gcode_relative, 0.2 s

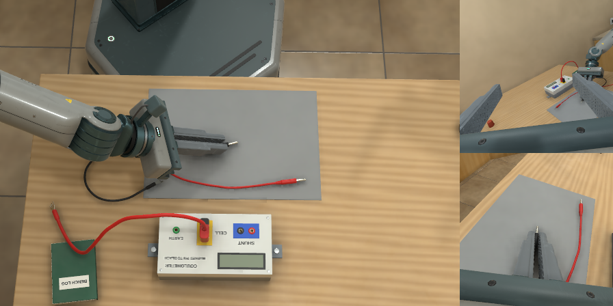R 526 -314 800, 32 71 -63, 91 -41 0, 8. L 559 78 1101, 37 -92 -7, -92 -36 -16, 128. Camera 912 -635 1997, -28 25 -93, 63 77 2

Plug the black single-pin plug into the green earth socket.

T1 G91 G1 X1.6 Y-9.1 Z28.9 A-1.6 B-0.3 C1.1 S0.0
T2 G91 G1 X0.4 Y-0.2 Z-0.2
